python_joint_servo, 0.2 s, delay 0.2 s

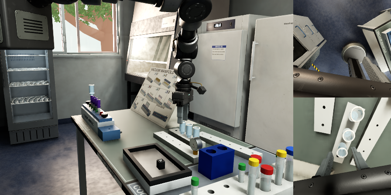R joints 84 65 -123 87 -52 -1 37, 428 -549 84, 0 0 -100, -97 24 0, 47. L joints -34 145 29 104 -59 37 145, 502 384 452, 0 0 -100, 0 -100 0, 110. Torso joints 864. Base. Camera -502 -669 362, 94 28 -20, 29 -96 0
right.servo_j([1.470, 1.134, -2.147, 1.520, -0.908, -0.013, 0.642])
right.gripper.move(0.047)
left.servo_j([-0.592, 2.535, 0.506, 1.807, -1.029, 0.646, 2.526])
left.gripper.move(0.110)
torso.move(0.864)
base.move(0.000, 0.000, 0.000)

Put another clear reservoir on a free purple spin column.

right.servo_j([1.389, 1.099, -2.144, 1.459, -0.836, -0.010, 0.630])
left.servo_j([-0.592, 2.534, 0.505, 1.808, -1.029, 0.645, 2.526])
